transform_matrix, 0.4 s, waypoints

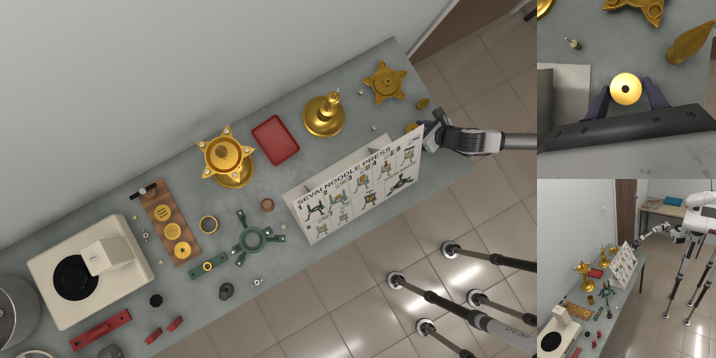R 757 32 804, 48 18 -86, 31 -95 -3, 57. Base. Camera 729 599 2056, 9 -5 -99, -48 -88 0
matrix: 0.818 0.311 0.485 0.757 0.252 -0.950 0.183 0.032 0.517 -0.028 -0.855 0.804; gripper: 0.057
base: 0.000 0.000 0.000

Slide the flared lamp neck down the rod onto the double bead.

matrix: 0.818 0.310 0.485 0.756 0.252 -0.950 0.183 0.032 0.517 -0.028 -0.855 0.808; gripper: 0.035
